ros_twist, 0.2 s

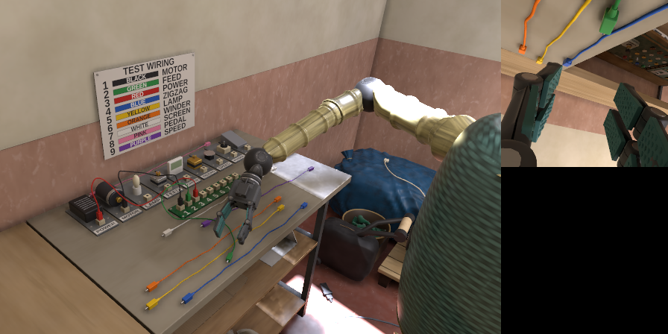R 622 13 94, -10 86 -51, -99 -12 0, 55. Base. Camera 239 750 773, 36 -79 -50, -89 -46 7

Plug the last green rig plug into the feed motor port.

twist: {linear: {x: -0.009, y: -0.003, z: -0.055}, angular: {x: 0.05, y: 0.02, z: -0.03}}
gripper: {position: 0.055}
cmd_vel: {linear: {x: 0.000, y: 0.000}, angular: {z: 0.00}}
